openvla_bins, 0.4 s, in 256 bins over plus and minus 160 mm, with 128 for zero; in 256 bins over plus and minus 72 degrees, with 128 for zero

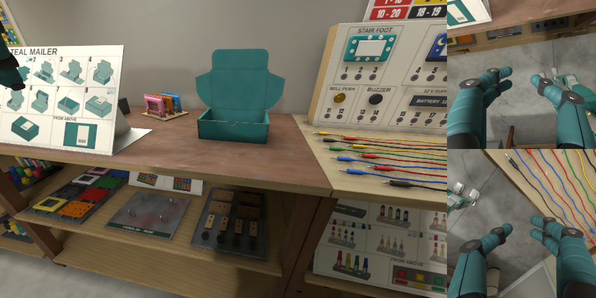R 427 -54 153, 10 83 55, 79 -40 46, 27, tips 0 -23 146, 12 21 147, -12 21 146. L -236 -81 168, 1 75 66, 92 25 -30, 28, tips 0 23 145, 12 -22 147, -12 -22 147. Base. Head 3 29. Camera 1071, 0 -88 -48

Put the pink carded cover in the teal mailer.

128 128 128 128 128 128 55 128 128 128 128 128 128 128 128 128 128 128 128 128 128 128 57 128 128 128 128 128 128 128 128 128 147 146 132 128 128
